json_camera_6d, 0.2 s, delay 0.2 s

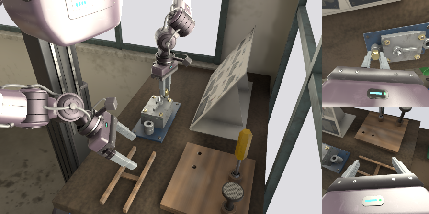R -81 117 724, 68 55 48, 9 59 -80, 98. L 15 -66 1032, 0 80 59, -55 50 -67, 23. Base. Camera 1463, 0 -80 -60
{"right": {"position": [-0.081, 0.117, 0.724], "rotation": [0.727, -0.586, -0.357, 0.088, 0.595, -0.799], "gripper": 0.098}, "left": {"position": [0.015, -0.066, 1.032], "rotation": [0.833, 0.328, -0.446, -0.554, 0.496, -0.669], "gripper": 0.023}, "base": [0.000, 0.000, 0.000]}

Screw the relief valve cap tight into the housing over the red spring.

{"right": {"position": [-0.081, 0.117, 0.724], "rotation": [0.728, -0.586, -0.357, 0.088, 0.595, -0.799], "gripper": 0.098}, "left": {"position": [0.015, -0.066, 1.032], "rotation": [0.121, 0.590, -0.798, -0.993, 0.071, -0.098], "gripper": 0.018}, "base": [0.000, 0.000, 0.000]}
